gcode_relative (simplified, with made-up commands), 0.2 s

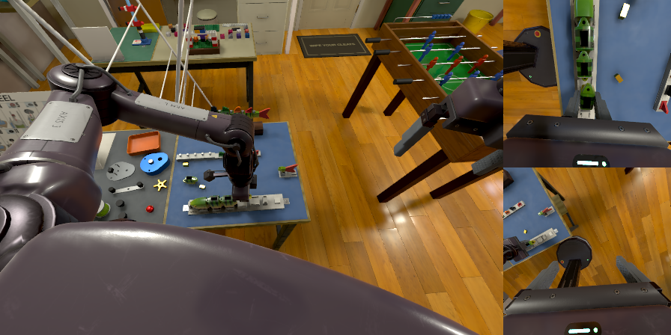R 386 -219 1229, 0 0 -100, 0 -100 0, 110. L 363 129 882, 0 0 -100, 96 29 0, 25. Base. Head 18 59. Camera 120 20 1499, 49 16 -86, 30 -95 0

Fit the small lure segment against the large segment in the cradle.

T2 G91 G1 X-4.2 Y1.1 Z-7.9 A0.0 B0.0 C3.2 S0.0
